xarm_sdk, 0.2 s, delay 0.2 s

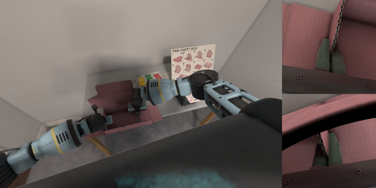R 474 -106 796, 9 -1 -100, -14 -99 0, 2. L 481 107 802, 51 -3 -86, -5 -100 0, 2. Base. Head -17 49. Camera 117 -23 1416, 63 -19 -75, -30 -96 0
right.set_servo_cartesian([473.6, -106.1, 795.8, -179.9, -5.1, -7.8])
right.set_gripper_position(17)
left.set_servo_cartesian([480.8, 107.4, 802.5, 179.9, -30.5, -3.0])
left.set_gripper_position(18)
base.move(0.0, 0.0, 0.0)
head.move(-17.2, 48.7)

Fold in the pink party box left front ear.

right.set_servo_cartesian([470.7, -104.3, 793.8, -180.2, -3.5, -7.4])
right.set_gripper_position(195)
left.set_servo_cartesian([478.9, 107.7, 784.4, 179.6, -30.5, -2.9])
left.set_gripper_position(1)
base.move(-0.1, 0.0, 0.0)
head.move(-17.1, 48.7)
